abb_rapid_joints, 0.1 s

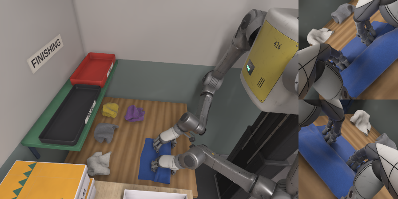R joints 10 17 -72 91 -21 -60 69, 411 15 22, 1 0 -100, 96 27 1, 79, tips 11 4 134, 25 98 135, 7 98 135, -11 99 132. L joints -11 18 -41 100 -14 -48 35, 412 137 21, 0 0 -100, -97 24 0, 79, tips 11 -3 134, 25 -98 136, 6 -99 136, -11 -99 131. Torso joints 937. Base. Camera 495 572 885, 3 -75 -66, -100 -8 4
T_ROB_R: MoveAbsJ [9.7,16.9,-71.6,91.1,-21.2,-60.3,69.1], vmax, fine, tool0;
T_ROB_R: g_MoveTo 78.6;
T_ROB_R: Set_thumb [10.9,3.6,134.2];
T_ROB_R: Set_index [25.1,98.4,135.4];
T_ROB_R: Set_middle [6.7,98.4,135.3];
T_ROB_R: Set_ring [-11.3,98.9,131.6];
T_ROB_L: MoveAbsJ [-10.8,17.8,-41.0,100.5,-14.1,-48.1,34.8], vmax, fine, tool0;
T_ROB_L: g_MoveTo 78.7;
T_ROB_L: Set_thumb [10.8,-3.5,134.2];
T_ROB_L: Set_index [24.6,-98.1,135.6];
T_ROB_L: Set_middle [6.5,-98.6,135.5];
T_ROB_L: Set_ring [-11.4,-99.2,131.3];
Set_torso [937.0];
Set_base [0.0,0.0,0.0];

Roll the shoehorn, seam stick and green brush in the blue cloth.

T_ROB_R: MoveAbsJ [9.6,16.8,-71.6,90.6,-21.4,-59.9,69.3], vmax, fine, tool0;
T_ROB_R: g_MoveTo 78.2;
T_ROB_R: Set_thumb [10.5,3.7,134.2];
T_ROB_R: Set_middle [6.6,98.6,135.3];
T_ROB_R: Set_ring [-11.3,99.1,131.5];
T_ROB_L: MoveAbsJ [-10.9,17.7,-41.0,100.1,-14.1,-47.8,34.9], vmax, fine, tool0;
T_ROB_L: g_MoveTo 78.2;
T_ROB_L: Set_thumb [10.5,-3.6,134.2];
T_ROB_L: Set_index [24.6,-98.3,135.6];
T_ROB_L: Set_middle [6.4,-98.5,135.5];
T_ROB_L: Set_ring [-11.4,-99.2,131.2];
